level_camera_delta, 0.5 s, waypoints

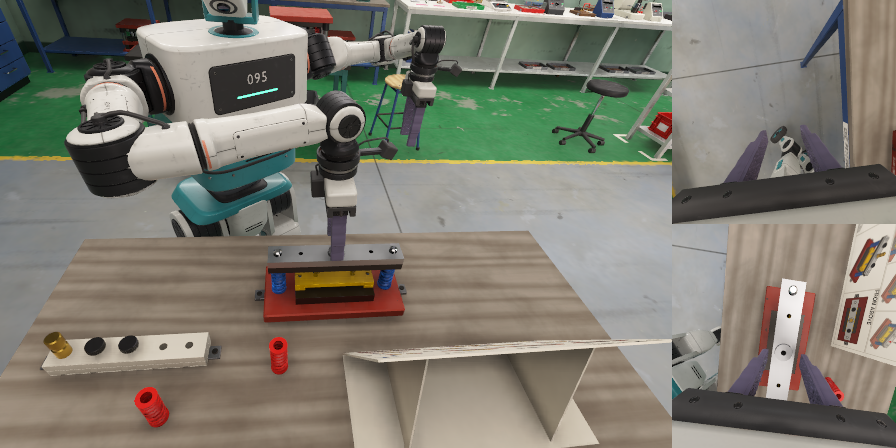R 34 478 496, 5 100 1, 11 0 -99, 58. L 247 464 945, 0 100 0, 11 0 -99, 60. Base. Camera 643, 5 66 75, 100 -7 0

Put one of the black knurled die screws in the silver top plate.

R405484455499500502491 L500500500 B500500500
